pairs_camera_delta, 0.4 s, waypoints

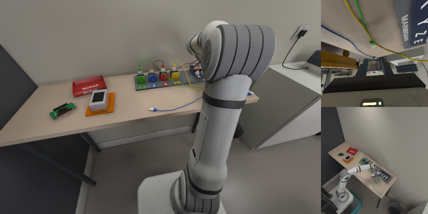R 325 -150 616, 72 60 34, 26 -69 67, 38. Base. Head -10 45. Camera 400, 0 -71 -71

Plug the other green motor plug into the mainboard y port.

position x=+0 y=+14 z=+14 rotation rx=-1.1 ry=+0.1 rz=-1.3 | base forward=+0 left=+0 turn_left=+0.0
